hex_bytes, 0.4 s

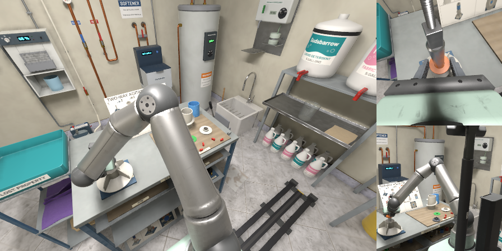R -385 590 430, -21 67 71, 96 0 29, 52. Base. Camera 737, 0 65 76, 100 0 0

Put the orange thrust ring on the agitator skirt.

6E07FC8FF80080080060A800800800
